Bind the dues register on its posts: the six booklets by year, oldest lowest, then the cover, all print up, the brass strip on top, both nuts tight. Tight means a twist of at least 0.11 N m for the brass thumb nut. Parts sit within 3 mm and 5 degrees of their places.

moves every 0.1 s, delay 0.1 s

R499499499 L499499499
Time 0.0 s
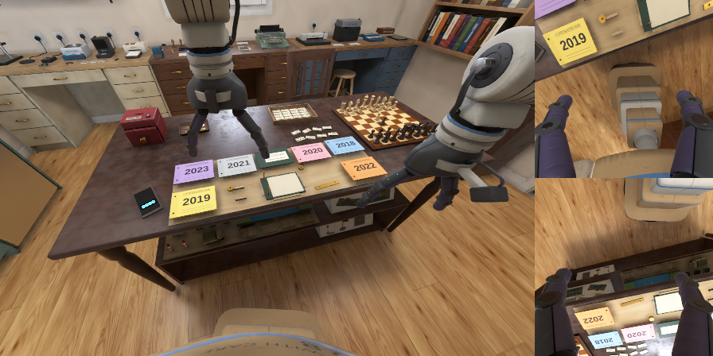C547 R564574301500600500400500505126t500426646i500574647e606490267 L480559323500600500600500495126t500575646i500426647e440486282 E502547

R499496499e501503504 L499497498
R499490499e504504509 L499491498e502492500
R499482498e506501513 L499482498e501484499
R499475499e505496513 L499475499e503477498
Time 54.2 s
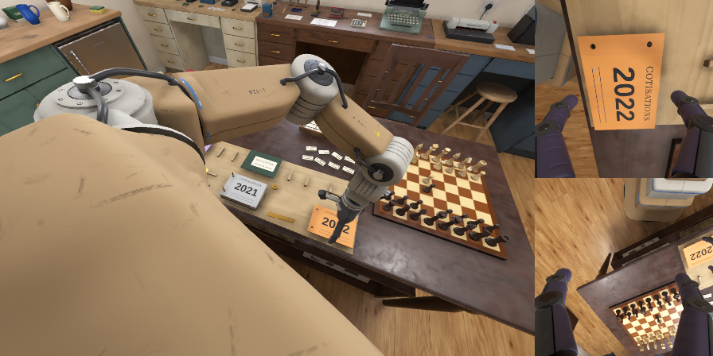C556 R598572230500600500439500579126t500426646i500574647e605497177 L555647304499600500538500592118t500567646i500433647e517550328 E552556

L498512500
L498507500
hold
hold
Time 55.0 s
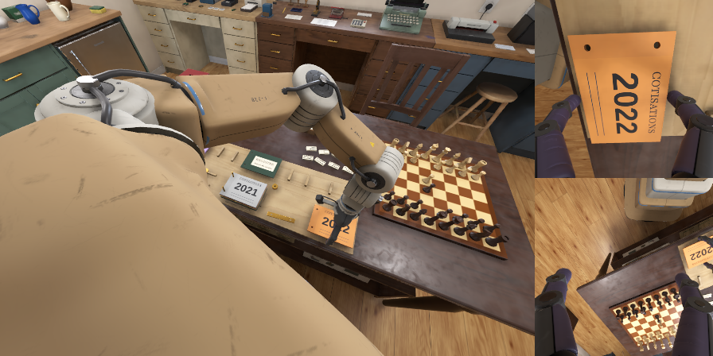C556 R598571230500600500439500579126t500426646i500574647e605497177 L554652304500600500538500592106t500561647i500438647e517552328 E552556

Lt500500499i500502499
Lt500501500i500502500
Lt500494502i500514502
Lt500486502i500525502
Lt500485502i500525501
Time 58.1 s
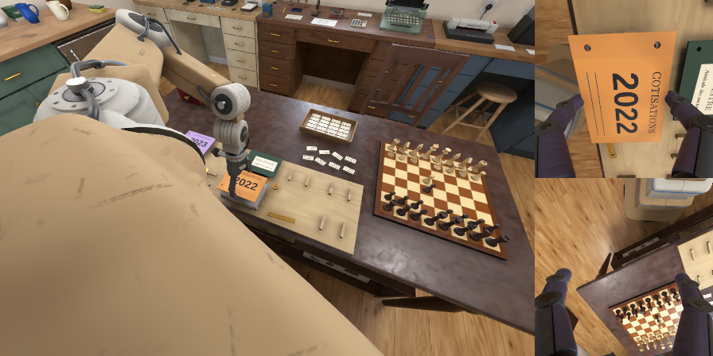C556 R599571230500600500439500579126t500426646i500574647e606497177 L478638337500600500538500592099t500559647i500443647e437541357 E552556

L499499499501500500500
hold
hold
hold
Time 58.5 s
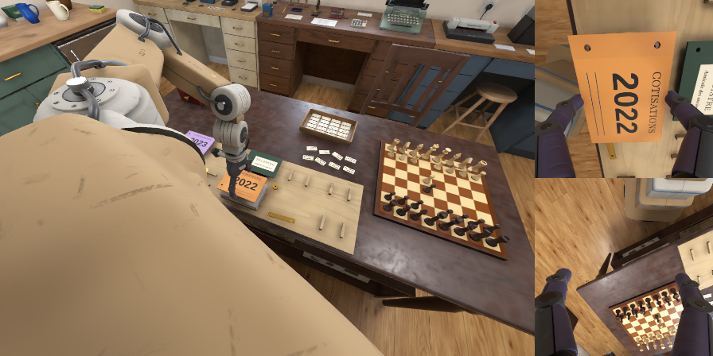C556 R599571230500600500439500579126t500426646i500574647e606497177 L477638337500600501538499592099t500559647i500443647e437541357 E552556

hold
L501498498
L502498498
hold
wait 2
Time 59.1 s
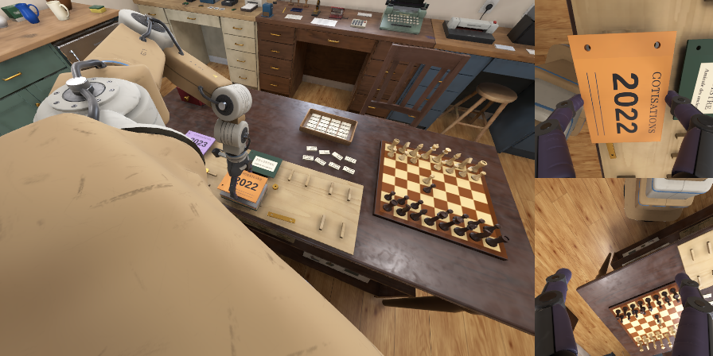C556 R599571230500600500439500579126t500426646i500574647e606497177 L478638337500600501538499592099t500559647i500443647e437541358 E552556

L499499499
L500500499
L500502499
L500504499
L499505499
L499506498
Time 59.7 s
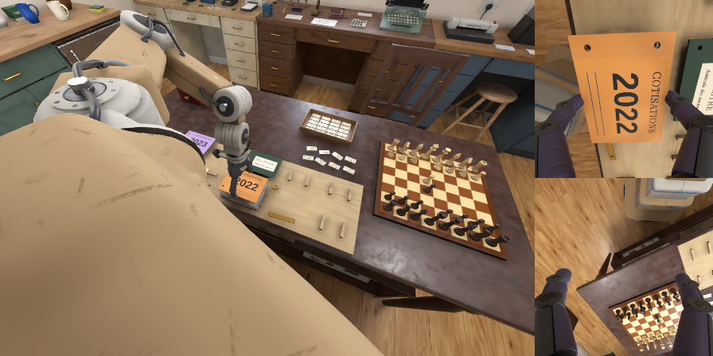C556 R599571230500600500439500579126t500426646i500574647e606497177 L478640337500600501538499592099t500559647i500443647e438542358 E552556

L500506499
L500506499
hold
hold
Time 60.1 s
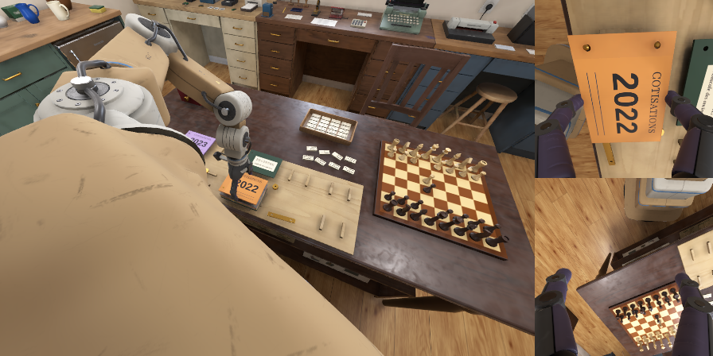C556 R599571230500600500439500579126t500426646i500574647e606497177 L478643337500600501538499592099t500559647i500443647e439544358 E552556

hold
L499502499
L499506499
L499508499
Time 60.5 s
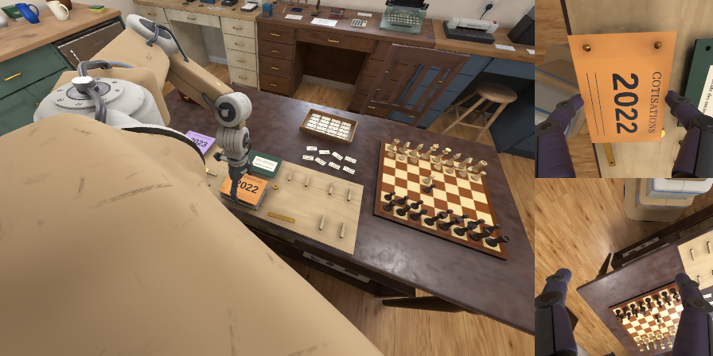C556 R599571230500600500439500579126t500426646i500574647e606497177 L478643337500600501538499592099t500559647i500443647e439544358 E552556

L499507499
L499504499
hold
hold
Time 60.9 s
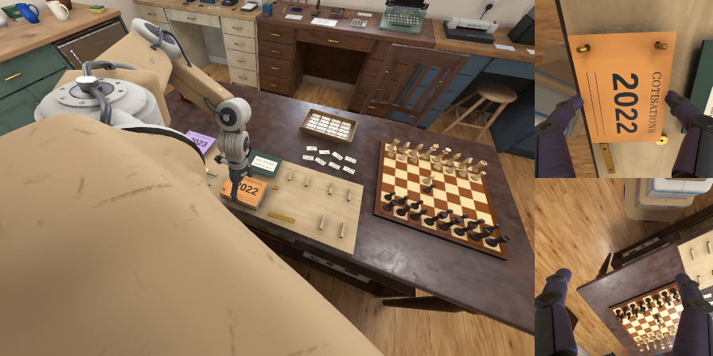C556 R599571230500600500439500579126t500426646i500574647e606497177 L478647337500600501538499592099t500559647i500443647e439545358 E552556

hold
Lt500491501i500514501
Lt500499500i500500501
Lt500502500i500498500
Lt500504500i500496500
Lt500509500i500492500
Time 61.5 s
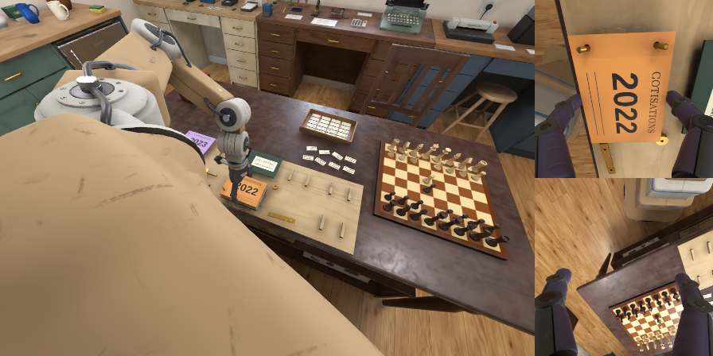C556 R599571230500600500439500579126t500426646i500574647e605497177 L478647337500600501538499592105t500561646i500440647e439545358 E552556

hold
L500499499t500504500
hold
L500494499t500499500
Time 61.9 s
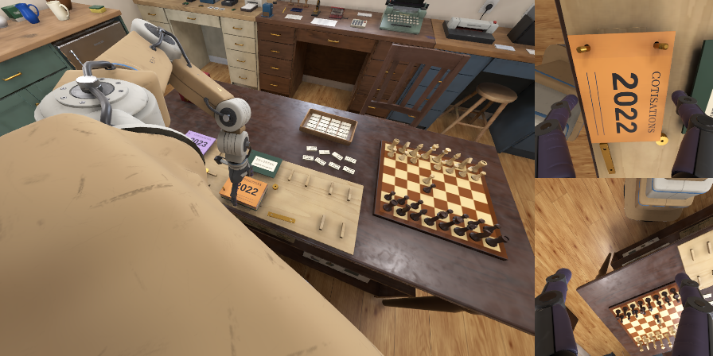C556 R599571230500600500439500579126t500426646i500574647e606497177 L478647337500600501538499592119t500569646i500433647e439545358 E552556

L500484499
L497474501
L492468506i500500499
L484471515
